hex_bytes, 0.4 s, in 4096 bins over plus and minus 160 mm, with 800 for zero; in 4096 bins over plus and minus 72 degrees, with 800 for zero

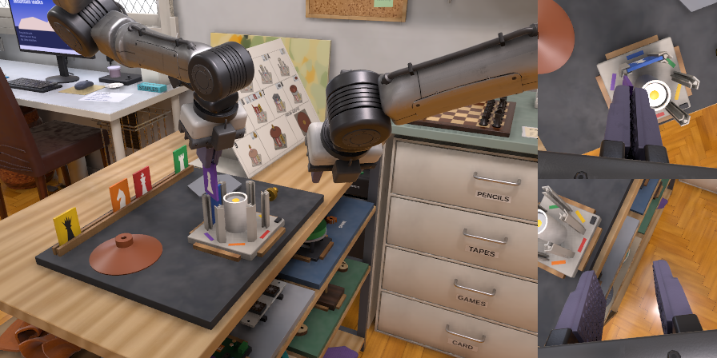R 92 305 673, -6 74 67, 100 0 9, 44. L -111 320 767, -22 91 35, 84 0 54, 3. Base. Camera 513, -1 43 90, 100 2 0

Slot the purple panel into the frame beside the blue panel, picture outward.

80080080080080080088F7897FE912800800800FFF800800800
